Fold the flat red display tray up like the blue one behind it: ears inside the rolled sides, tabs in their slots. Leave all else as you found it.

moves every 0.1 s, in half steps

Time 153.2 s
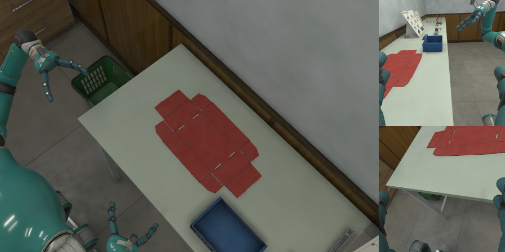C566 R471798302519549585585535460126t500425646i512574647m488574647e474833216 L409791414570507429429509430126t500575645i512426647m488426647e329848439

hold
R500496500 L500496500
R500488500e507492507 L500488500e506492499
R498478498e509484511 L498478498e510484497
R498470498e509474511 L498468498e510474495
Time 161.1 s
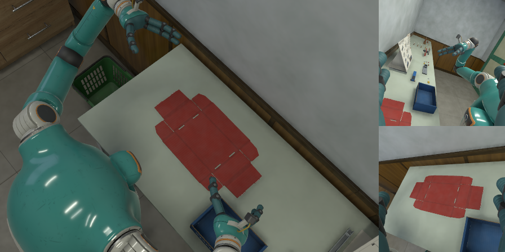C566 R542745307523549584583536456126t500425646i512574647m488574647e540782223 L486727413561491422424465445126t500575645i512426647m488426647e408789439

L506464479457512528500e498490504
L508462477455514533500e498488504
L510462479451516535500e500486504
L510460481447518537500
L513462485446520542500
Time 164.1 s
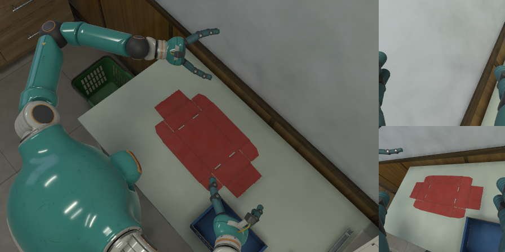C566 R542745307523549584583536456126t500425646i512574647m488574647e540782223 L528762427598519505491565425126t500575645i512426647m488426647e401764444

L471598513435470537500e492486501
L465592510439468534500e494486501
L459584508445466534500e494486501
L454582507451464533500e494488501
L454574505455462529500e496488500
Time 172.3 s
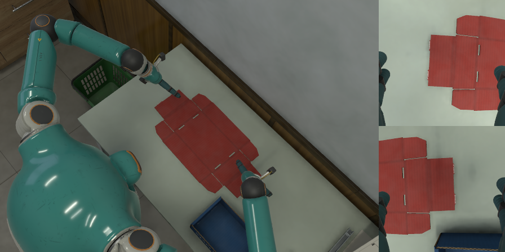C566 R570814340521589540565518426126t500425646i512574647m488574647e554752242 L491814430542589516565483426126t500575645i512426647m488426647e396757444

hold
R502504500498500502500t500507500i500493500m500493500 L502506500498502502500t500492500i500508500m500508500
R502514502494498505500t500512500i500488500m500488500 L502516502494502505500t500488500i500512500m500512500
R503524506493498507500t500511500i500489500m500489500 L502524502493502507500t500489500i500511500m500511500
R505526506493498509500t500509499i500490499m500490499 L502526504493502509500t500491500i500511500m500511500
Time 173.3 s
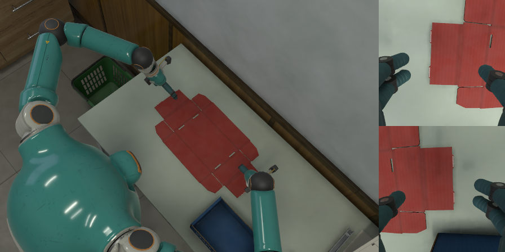C566 R572824341510595531565517426085t500445646i512547646m488547646e557758249 L492825431532595505565483426085t500555646i512453647m488453647e401761445

R504526504493498509500t500508500i500488488m500488488 L502524504493502509500t500492499i500512488m500512488
R504526504493498509500t500508498i500488486m500488486 L502526502493502509500t500491499i500512486m500512486
R504526504493498509500t500509495i500489490m500489490 L502526502493502509500t500491495i500511489m500511489
R505526506493498509500t500509492i500489495m500489495 L502526502493502509500t500491491i500511494m500511494
R504524504491498507500t500510488i500497498m500497498 L502526504493502507500t500491488i500503498m500503498
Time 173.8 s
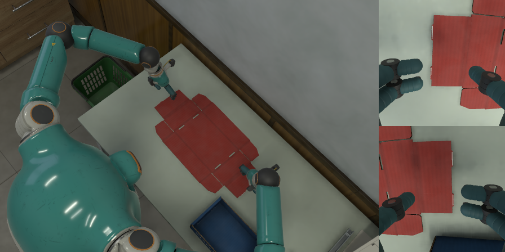C566 R573831342501597525565518426053t500459641i512529631m488529631e558762255 L492832431524597498565483426053t500541642i512471631m488471631e406765444

R504524504493498507500t500512488i500495499m500495499 L504526504493502507500t500488488i500505500m500505500
R505524506493498509500t500510492 L504526504493502509500t500490492
R504526504493498509500t500508496 L502526502493502509500t500492496e520506498
R505526506493498509500t500506499i500499500m500499500 L502526502493502509500t500494499
R504526504493498507500t500498503i500496499m500496499 L504526504495502509500t500502502i500504498m500504498
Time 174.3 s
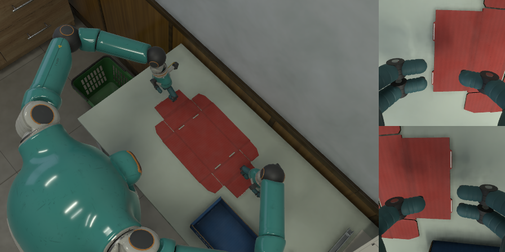C566 R574838343493598517565518426034t500473629i512524630m488524630e559767262 L493839432516598491565483426034t500527629i512476631m488476631e410768444

R504524504493498507500t500502500i500500501m500500501 L504526502493502509500t500498500i500500499m500500499
R502528504495498507500 L502528504495502507500i500499500m500499500
R502532502496498504500i500501501m500501501e500510516 L500532502t500497499i500498501m500498501
R500534500i500501500m500501500 L500536500
R500532500 L500534500
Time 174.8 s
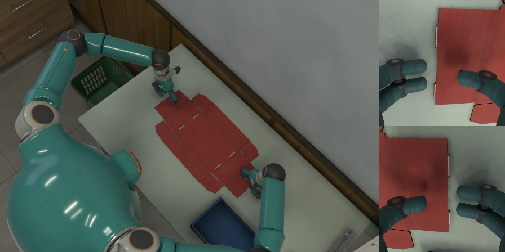C566 R574847344488598513566518427032t500475629i512524631m488524631e559771267 L493849432511599487565483426032t500526630i512476631m488476631e414773443

R498528500 L500526500
R500512500 L500512502
R500508500
R500508500500500500500
hold
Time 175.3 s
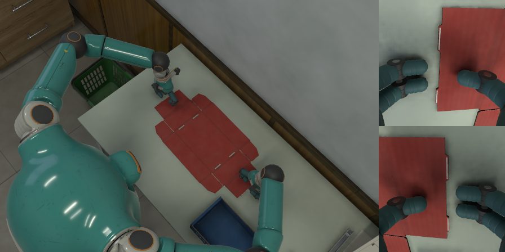C566 R574849343489599513566517426031t500475629i512523629m488523629e559772267 L493851432511599488565483426031t500525630i512477630m488477630e415774442

R496506502i500502502 L504504496
R489508507m500502502 L511506489i500498502m500498502
R481508514500502502500 L516508480
R478508518 L518508478498498500500
R482504518i500502503 L516504480
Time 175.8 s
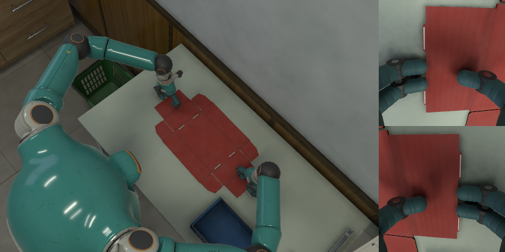C566 R571849346489599512565516426032t500475629i512524630m488524630e559772269 L496850429511599488566484426032t500525630i512476630m488475630e417775442

R489498511m500502503 L509498489m500498503
R493492507 L507490491i500500502
R492484505m500498501 L505484491m500502501
R493478507i500497500m500497500 L505476491i500503500m500504500
R493470509504500502500i500496499m500495498 L507468491498502496500i500504499m500505499
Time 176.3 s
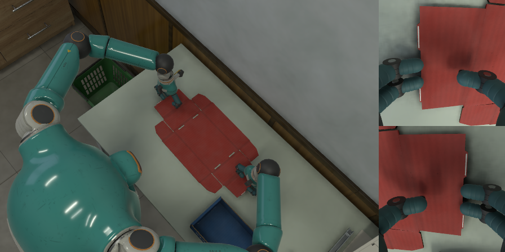C566 R570846347489599512565517426037t500475629i512529633m488529633e560771269 L497847428511599488566484426036t500525630i512472633m488471633e418774442

R491466511506500503500i500495498 L511468489495502494500i500505498m500506498
R485466516507500507500i500493498m500493497 L515468484493500493500i500506497m500507497
R482468522511498509500i500492497m500492497 L518468480489500491500i500508497m500508497
R478472524515498513500 L522470476485500487500i500508497m500509497
R475476529520498518500i500491497m500491497 L523476472480500482500i500508497m500509497
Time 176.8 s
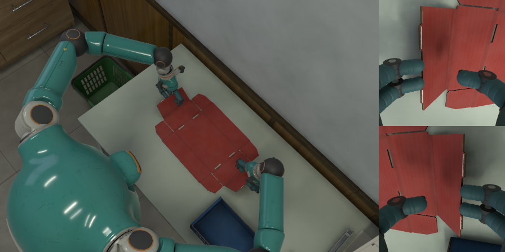C566 R568836350482596521563528428035t500475629i512527631m488526631e560769266 L500838425518596480564472428034t500525630i512474631m488474630e416772442

R475484529524498524500m500491497 L525484469474502479500i500508498m500509498e480512502
R475494529527500525500i500493499 L523494472472502477500i500506499m500507499e478520500
R478500524527500525500i500497501 L521500474472500477500e478530498
R480504522524500522500i500501503m500501502 L520504478476500478500i500499503m500500503
R486510518516500515500i500504504m500504503 L514510482484500485500i500496504m500497504
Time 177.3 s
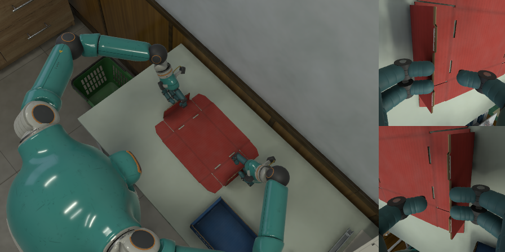C566 R562834356464584541555555437024t500475629i512516627m488517627e558774263 L505835419536584459555446437024t500525630i512484628m488484627e411777442

R489512513509500507500i500506505m500506504 L511512487491500493500i500493505m500494505
R493506511i500506503m500505502 L509510491i500494502m500493504
R489502511i500505502m500504501 L500502502m500494502
R482502518 L484502518
R477502526i500503501 L473502531m500497501
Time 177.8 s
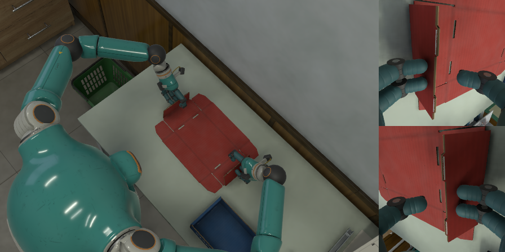C566 R559835360463582543554557438032t500475629i512524631m488523630e558776264 L505836419537582457554443438032t500525630i512476631m488476631e409779442

R471500533i500502501e502498524 L467502535
R476502524496500498500 L469502535504500504500m500500499
R498504500487500489500 L469502535513500511500i500500499m500501499
R516510480480500484500i500499500 L471508533518500516500
R525520471478500480500 L473516531522500520500
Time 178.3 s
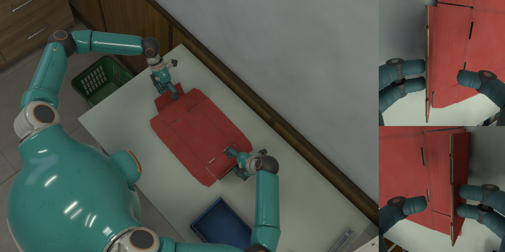C566 R558836361470589534558546433033t500475629i512526632m488524630e559774269 L496838430530589466559454433032t500525630i512476630m488475631e404775443

R530528475478500480500i500498499 L479526532524500522500
R535528486478500480500 L491528535522500520500
R545524510482500482500 L514526541520498514500
R558516538492502483500 L546516554519498506500
R566508560498502484500 L568506559516498498500e569500489
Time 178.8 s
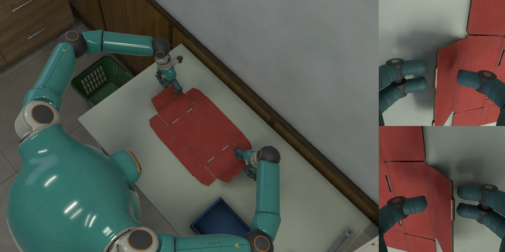C566 R569842362485596522563526427032t500475629i512524631m488524630e559772278 L498844440519597482564474427032t500525630i512476630m488476631e414774442

R567506568500502484500 L574504557516496496500e571498485
R545512566501502486500 L570510537516496498500
R504522558497502490500 L560520496510500503500
R478530544493500495500 L543530472505500506500
R481532528 L524534476502500504500
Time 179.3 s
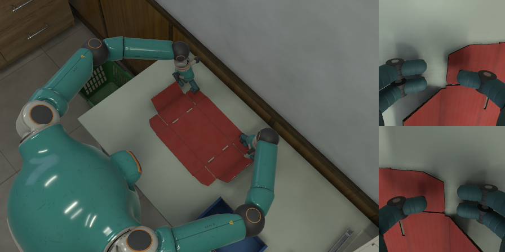C566 R576847378494598519565518426032t500475629i512524631m488524630e555775298 L515848445518598492565482426032t500525630i512476630m488476631e432776437

R491524513 L511526489
R494514503500500500500 L504512496500500500500
hold
Rm500501502 L500508498
hold
Rm500502503 L503508494
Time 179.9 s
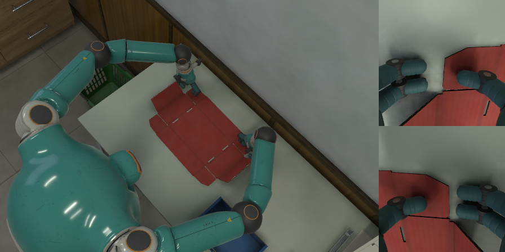C566 R575849379496598518565517426031t500475629i512524630m488523629e554777300 L516851444517598493565484426031t500525630i512476630m488477629e435777435

R492508503 L512508483m500498503
R487508507 L520508474
R481508514m500502504 L520508474
R483504516m500503504e499496510 L514504482m500498504
R489498511 L509496489
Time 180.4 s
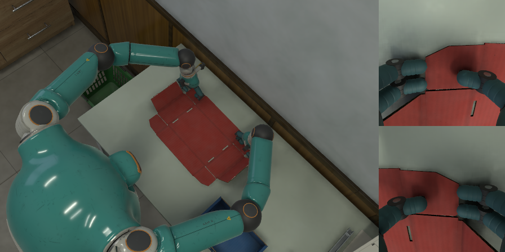C566 R573849381495598518565516426032t500475629i512524631m488524630e554776302 L519851440516598493565484426032t500525630i512476630m488476629e438778434

R493492507 L505490493m500499503
R494484505m500499503 L503484494500500496500i500502500m500501502
R492474505506500499500i500496498 L503476494i500501500
R493466507508502499500m500497500 L505466491499498494500m500504499
R491466509508502499500i500499500m500495498 L507464489499498490500m500506498
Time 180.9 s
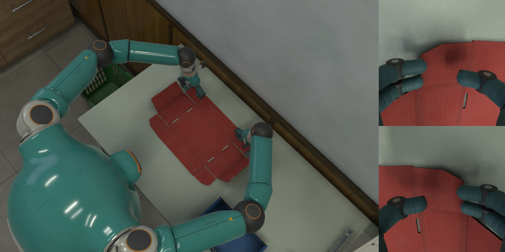C566 R572843383496598520565518426035t500475629i512524630m488529635e555773300 L520845439519598494565483426035t500525630i512476630m488471634e436775435

R487468513510500501500m500493496 L511466485497500490500m500507497e487482509
R482470518513500505500m500491495 L514470480493500489500m500508496e491486507
R480472520515502513500m500490495 L520472476486498485500m500509496
R474476525520500518500m500489496 L521476472482500482500m500510496
R473486527522500520500m500490498 L523484470476500480500m500510497
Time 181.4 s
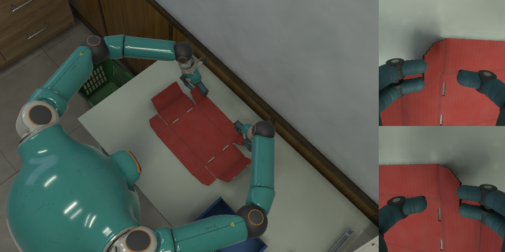C566 R568834387491594532563531429032t500475629i512524631m488525629e556772296 L524835434531594487563470429032t500525630i512476630m488475629e432773437

R473492527522500522500 L523492470474500480500
R474496525522500522500 L523496472476500480500m500503502
R476502524520500516500m500502503 L523500474482500484500m500499504
R475508527m500504504 L523508472491500491500m500496505
R475516527502500502500t500501500i500499500m500505505 L523516472500500498500t500499500i500501500m500494504
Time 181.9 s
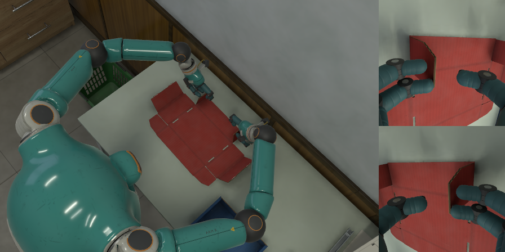C566 R561832394477585547557551436029t500475629i512523631m488518629e556777295 L531834427543586471557450436029t500525630i512476630m488482629e432779437

R479522526496500496500m500504503 L522522476504500504500m500494502
R482528522489500493500t500502500m500500501 L520526480509500507500t500498499m500500501
R484532518485500491500t500502500i500498500m500501500 L516532482511500513500t500496498i500502499m500504499
R487534513485500489500i500499500m500498500e484492542 L513534487512502515500t500496498
R489534511483498492500t500504499i500497499m500497499e482492542 L511534489510502515500t500496499i500502499
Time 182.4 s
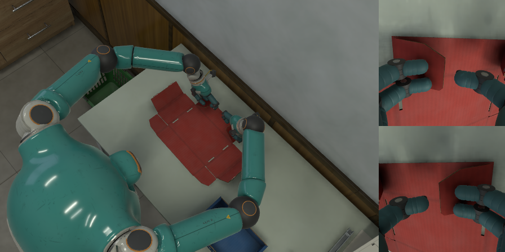C566 R556840400483591538560541431027t500477629i512522631m488520631e552777305 L536841421535591478561460431024t500522628i512478630m488482630e441779432

R493530511485498493500t500506498i500495498m500495498 L509530489510502515500t500497499i500502499m500502499
R493532509487498495500t500507497i500494497m500495497 L505532491507502513500t500497500i500503500
R495522507491498495500t500499501i500500501m500502501 L506522495505500508500t500497500i500503500m500501500
R496516502496500498500m500505502 L504516498500500504500t500502502i500501501m500496502
R498490500500500498500t500491503i500507502m500511503 L502490498502500500500t500508502i500496502m500490503
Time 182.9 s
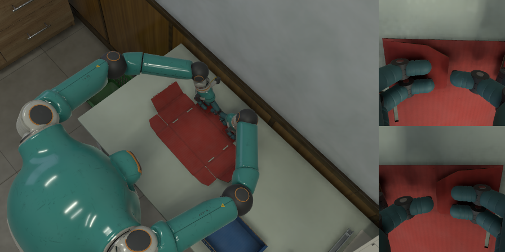C566 R555846402486595529563531428019t500481629i512519630m488517629e548778313 L537848420526595482563469429018t500518628i512481629m488484629e448780427

R498448498505502493500t500491501m500511502 L500448498505498493500t500510502i500495501m500488503e482468522
R504414496505504491500t500491501m500510501 L494414503507496493500t500509501m500489502e475448531
R511404485499502492500m500504501 L485404512508498499500t500507500m500496500
R510422463493500495500t500497500m500499500 L463422514505500508500t500503500m500501499
R497456432488498501500t500502500m500496500 L430456503501502514500t500498500m500504499
